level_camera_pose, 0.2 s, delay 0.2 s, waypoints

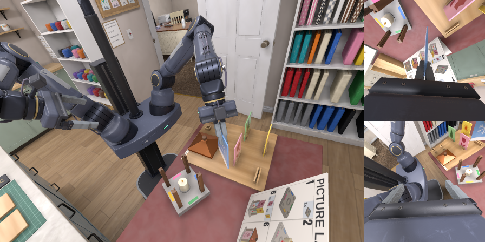R -364 261 427, 46 66 59, 54 31 -78, 110. L 60 404 360, 8 86 -50, 99 -1 15, 3. Base. Camera 663, -12 63 77, 98 18 0
R409565357546566559554531422110 L515601340508586450599499515003 B500500500

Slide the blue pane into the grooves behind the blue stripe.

L497599340521586454591500542000
